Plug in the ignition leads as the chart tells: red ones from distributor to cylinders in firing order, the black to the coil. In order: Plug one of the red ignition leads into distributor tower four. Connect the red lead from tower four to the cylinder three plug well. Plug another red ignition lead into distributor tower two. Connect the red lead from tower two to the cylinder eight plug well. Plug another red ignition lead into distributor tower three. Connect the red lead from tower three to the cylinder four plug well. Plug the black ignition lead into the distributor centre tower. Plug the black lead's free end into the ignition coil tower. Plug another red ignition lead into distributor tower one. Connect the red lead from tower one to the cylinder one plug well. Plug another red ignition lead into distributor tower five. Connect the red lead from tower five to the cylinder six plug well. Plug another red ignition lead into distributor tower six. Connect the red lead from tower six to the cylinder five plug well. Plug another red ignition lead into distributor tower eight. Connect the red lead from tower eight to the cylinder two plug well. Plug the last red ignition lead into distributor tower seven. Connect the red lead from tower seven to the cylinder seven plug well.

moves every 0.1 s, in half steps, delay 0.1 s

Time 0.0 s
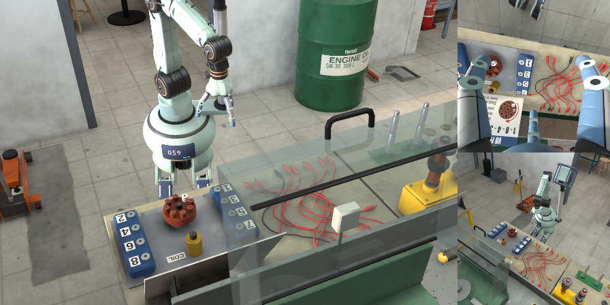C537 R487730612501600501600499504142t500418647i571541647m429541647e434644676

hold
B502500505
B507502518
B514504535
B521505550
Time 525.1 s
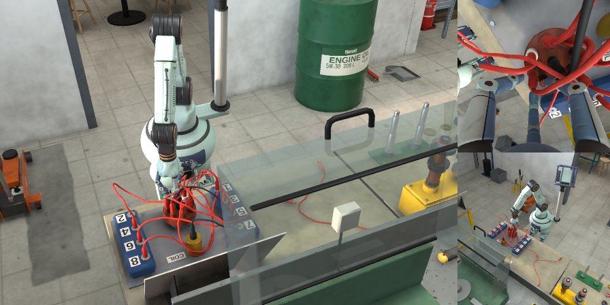C537 R442786571501600500449501414035t500474647i515521646m479512647e445655624

R512500499500462504500i516490502
R514500501500470504500t500501500i519488502
Ri522487503
R516502503500488504500i525486503
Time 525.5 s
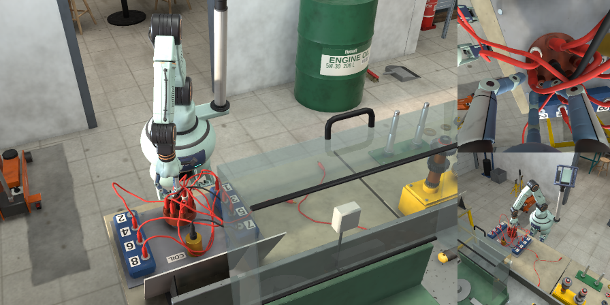C537 R442786571502600500467500406032t500476647i509521644m479512647e445654624

Ri527486503
Ri529485503
Ri531484503
R516502505500490504500i533484503
Ri535484503
Ri536483503
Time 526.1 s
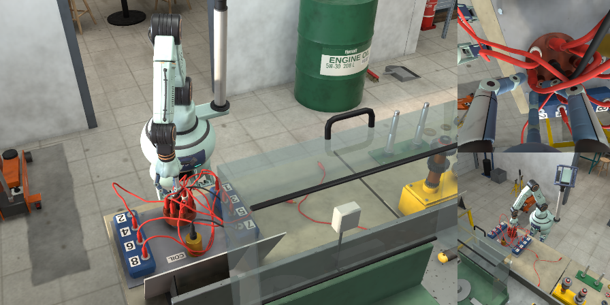C537 R441786571502600500467500406031t500476647i509520644m479512647e445654624

Rt500506500i519483504m505497500
R518502503i509487503
Rt500506500i505487502m505497500
Rt500506500i504490502m505497500
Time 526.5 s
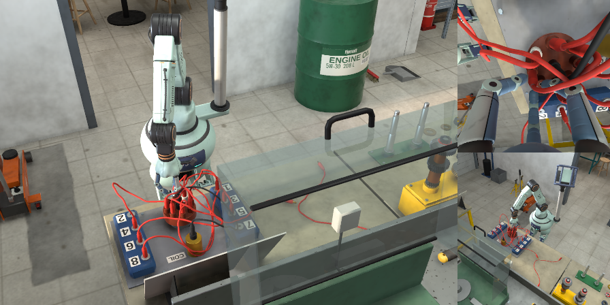C537 R442786571502600500467500405024t500480647i509516645m482511647e445654624

Rt500504498i505491500m504498498
Rt500512495i495486495m514492493
R506504500t500503500i506498502m502499500
Rt500504499i505492501m502499500
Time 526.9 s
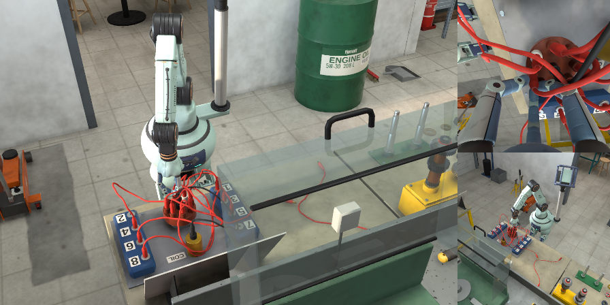C537 R443786571501600500469500405012t500484646i503512644m488507645e446654624

Rt500508497i499489498m505497498
Rt500512494i495486495m510494494
Rt500509496i499488497m507497496
Rt500507497i502490499m503499498
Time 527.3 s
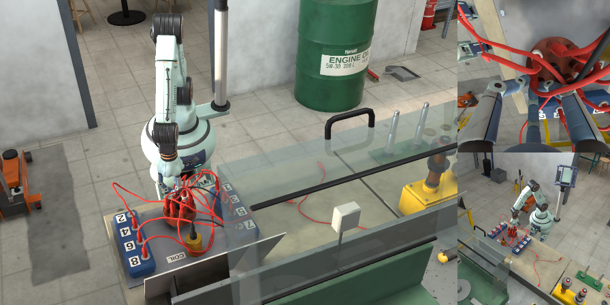C537 R443786571501600500470500405008t500485647i501512644m491504644e446654624

Rt500505498i504491500m502501500
Rt500504498i505492500m501501500
Ri505492501m500501501
Ri506493501m500502500
Rt500503499m499502501
Ri507493501
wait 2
R504502500498498502500m500501500
R502502502496498502500t500503499
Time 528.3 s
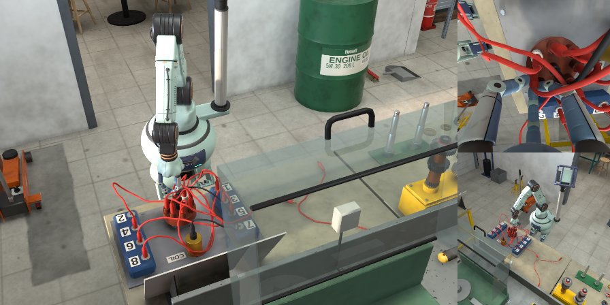C537 R443786571501600500470500404011t500484647i502512644m489506646e446654624

Ri507494502
Rm500501500
R504508500
R504514500
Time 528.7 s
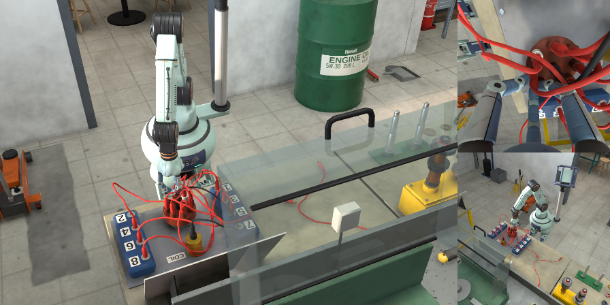C537 R443786571500600498470498404011t500484647i503512645m489506646e446654625

R504518500
R504522500
R504526500
R504526500
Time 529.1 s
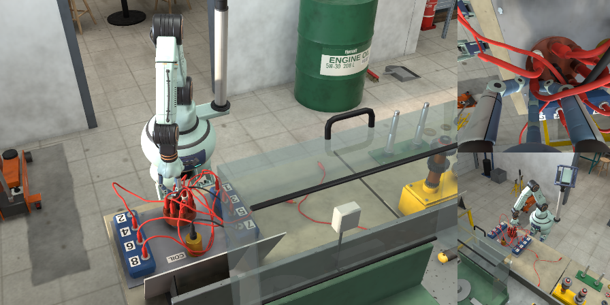C537 R443788571500600497470498404011t500484647i503511645m489507646e446655623

R504524498
R504522498
R504522498
R506520500
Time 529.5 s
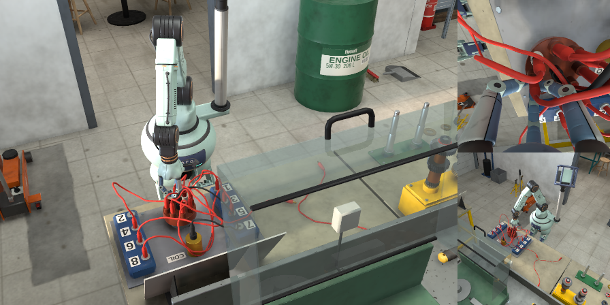C537 R443790571501600497471497404011t500484647i503512645m489507646e446656622

R504518500
R502516500
hold
R500514498
R502514498
hold
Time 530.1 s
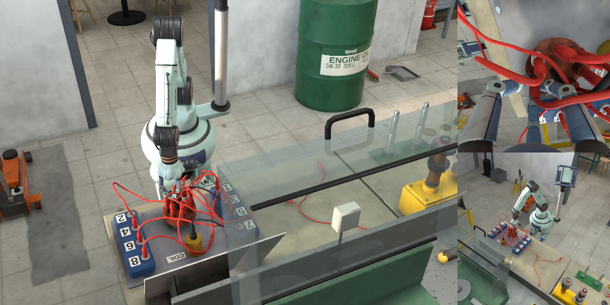C537 R443791572501600496471497404011t500484647i504511645m489507646e446656621

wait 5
R502512498506500502500t500502499i504499501m499500500
R502510498508500502500t500498499i508501501m496502500
R502508498t500493500i513504502m492504501
R502506498t500492500i515504502m491505501
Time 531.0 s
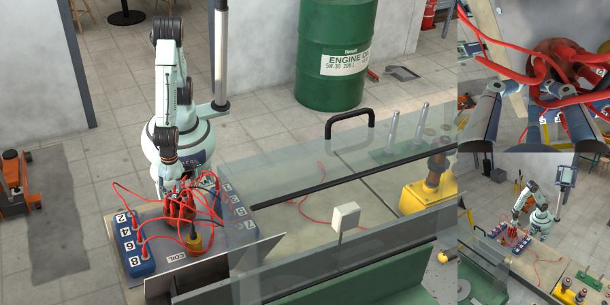C537 R443791572501600498471498404013t500484647i504512645m488507646e446656621

Ri516504502
R506504494i518504502
R508496494i520504503
R508486492i522504504
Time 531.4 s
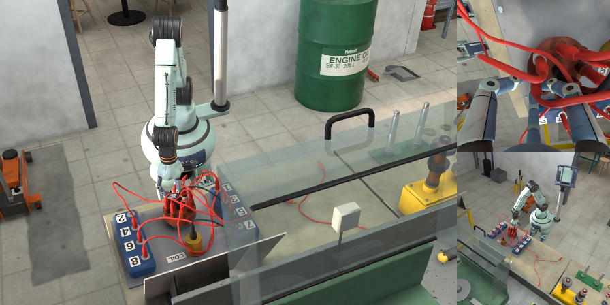C537 R442791572501600498471499404026t500476647i507513644m480512647e445656621

R508470492i523503504
R510458492i523502503
R510452494i522501502
R506454494i518503502
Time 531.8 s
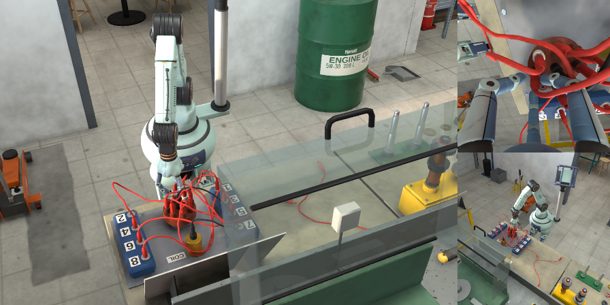C537 R443785572501600500470500404031t500476647i520510646m479512647e446654625

R504458494500508502500i515503501
R504464496500518502500
R504478498500532500500i507503501
R502492500500544500500i501502501
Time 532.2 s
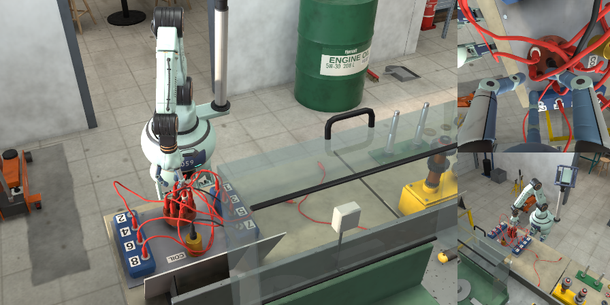C537 R443777571500600500464500407039t500476647i532512647m479512647e446651631

R498498500500550500500i496501501
R498500500500552500500i493500500
R498504502500552500500i492500500
R498510502500546500500i492500500
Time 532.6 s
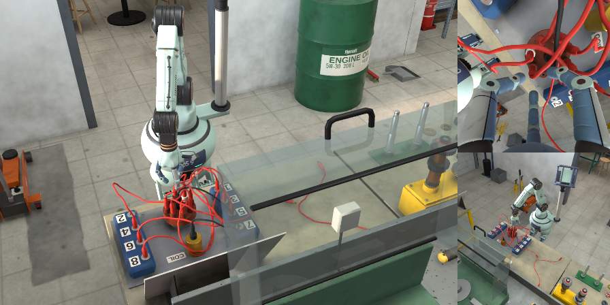C537 R444775571500600500433500426039t500476647i532513648m479512647e446651632

R498524500500530500500i492499499
R500536500500512500500
R500538500
R500536500i497499499
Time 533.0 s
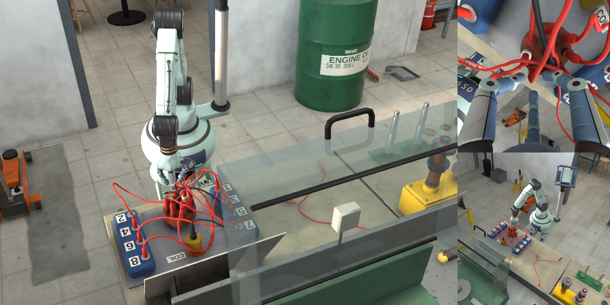C537 R443780571500600500418500443034t500476647i523513647m479512647e446652629

R500528500500500500500
R500522500
hold
hold
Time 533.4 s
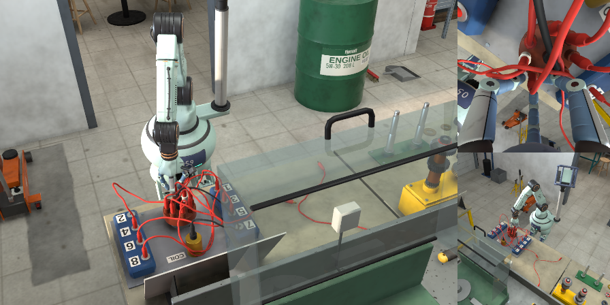C537 R443786572500600499417500444031t500476647i520512646m479512647e446654624

hold
Ri501500501
hold
Ri502500501
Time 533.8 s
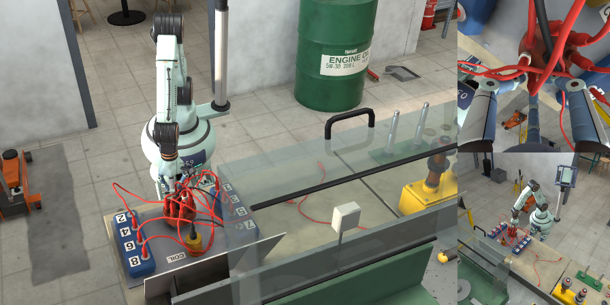C537 R443786572500600499417500444031t500476647i519512646m479512647e446654624

hold
hold
R502506500t500505500i496497500m505497500
R502506502i495497500
R500504502t500505500m505497500
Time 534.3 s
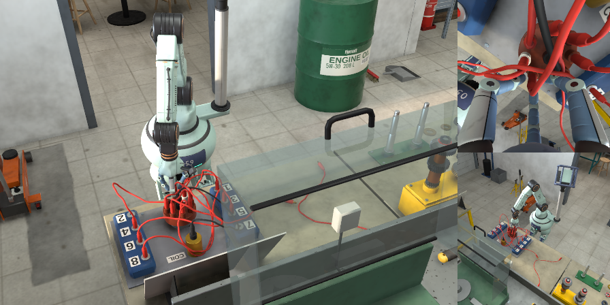C537 R443786572500600499417500444031t500477647i520512647m480512647e446654624

Rt500506500i495496500m506497500
Rt500505500
Rt500505498i494496497m506497497
Rt500512494i485491491m515491491
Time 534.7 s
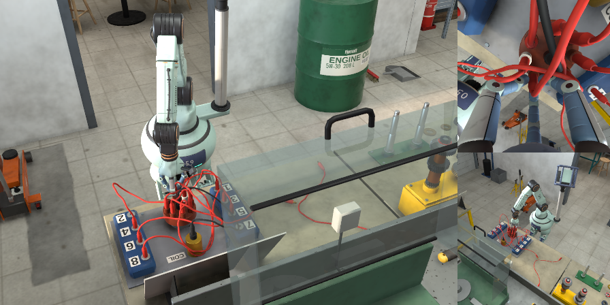C537 R443787572500600500417500444017t500483647i514508647m486508647e446654624

Rt500503500i499499500m501500500
Rt500503499i497497498m501499500
Rt500508497i491494495m507496497
Rt500513494i484490491m514492492
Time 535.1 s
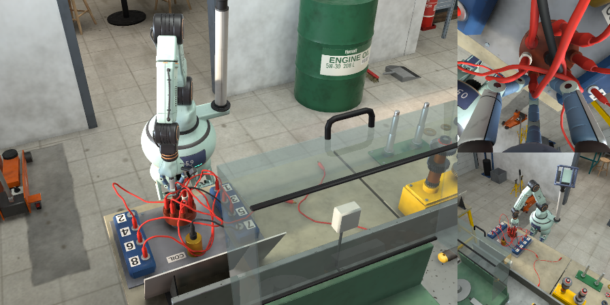C537 R443787572500600500417500444013t500484647i513508647m490506646e446654624

Rt500511495i487491493m511494494
Rt500509496i489493494m508495495
Rt500508496i491494495m506496496
R500502500500500500500t500506497i493495496m504497497
R498502500502500496500t500505498i494495497m504498498
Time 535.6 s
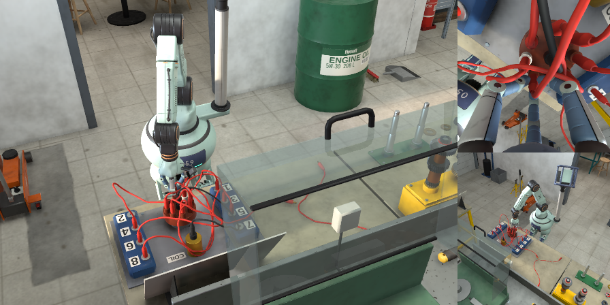C537 R443787572500600500417500444010t500485647i512508646m491505645e446654624

R498504498502500494500
R498508498502500496500t500507497i492495496m505497498
R498514500t500507497i492495496
R500520500
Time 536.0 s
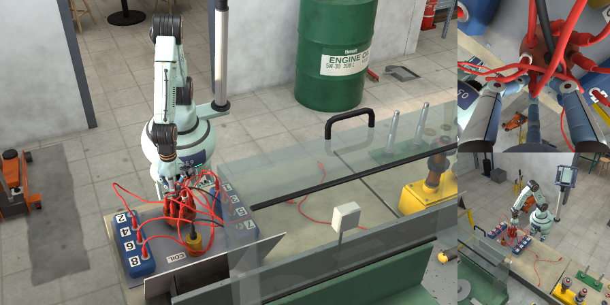C537 R443787572503600500418503443011t500484647i512507646m491505645e445655623

R500526500
R500530500t500507497i491495496m506497497
R498534500t500509496i489493495m508496496
R500534500t500510496i488492494m509495496
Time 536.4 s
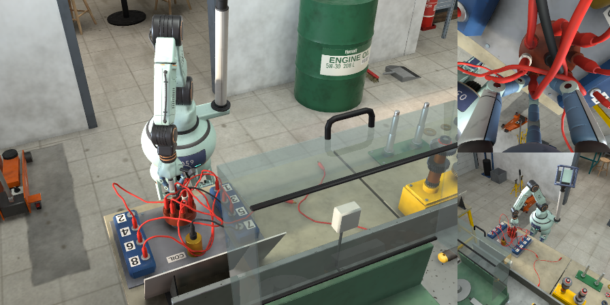C537 R443789572504600500418503443010t500485646i512507646m491505645e445655622

R500532500t500511495i486492493m510494495
R500532500t500514494i483490491m513492493
Rt500515493i482489490m514492492
hold
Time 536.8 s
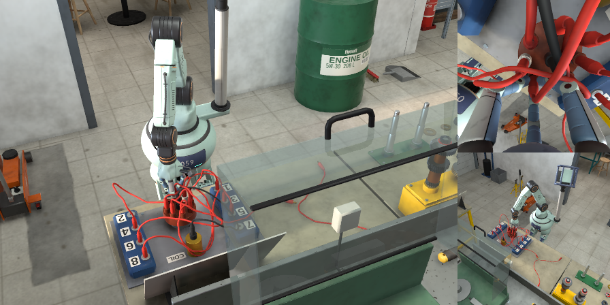C537 R443791572504600499418503443009t500485646i511507645m492505644e445656620

hold
hold
hold
R502516500502500504500
R502510500500500508500t500509495i488492493m509495495
